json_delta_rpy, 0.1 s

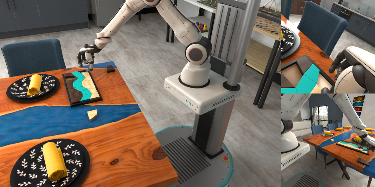R 479 -599 43, 26 1 -97, 20 -98 5, 29, tips 24 31 155, 24 101 157, 9 62 105, -14 57 94, -31 56 83. Base. Camera 897 762 798, -44 -69 -57, -84 54 0

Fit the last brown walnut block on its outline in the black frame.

{"arm": {"position": {"x": -22.3, "y": 4.6, "z": 0.6}, "rotation": {"roll": -0.4, "pitch": -0.4, "yaw": 7.1}}}
